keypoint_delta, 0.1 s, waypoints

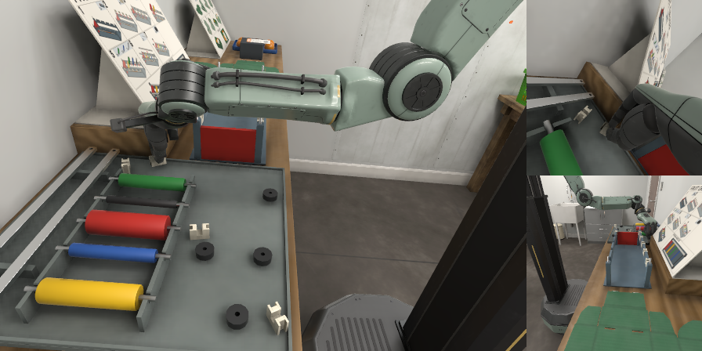R -201 368 612, -10 98 20, -46 -22 86, 0, tips 20 46 147, 22 66 149, 8 53 87, -13 48 77. Base. Camera 1268, 4 55 83, 100 -8 0

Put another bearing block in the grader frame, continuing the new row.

R499475502503501495503502495t500504499i500495499m500500496r500500496 B501500500
